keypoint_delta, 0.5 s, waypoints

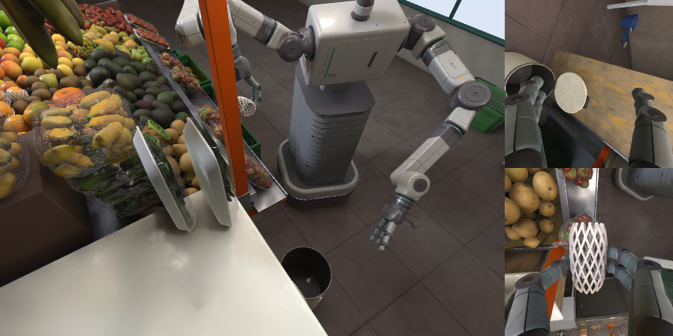R -43 524 641, 21 97 -15, 82 -9 56, 43, tips 0 -31 145, 12 30 147, -12 27 147. L 399 924 383, -48 60 -64, -26 -80 -55, 126, tips 0 75 146, 12 -74 147, -12 -74 147. Camera 1674, -3 79 62, 100 4 0

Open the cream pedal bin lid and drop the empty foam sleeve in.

R613599475574493531531478530t500508498i500492498m500494499 L500500500t500501500
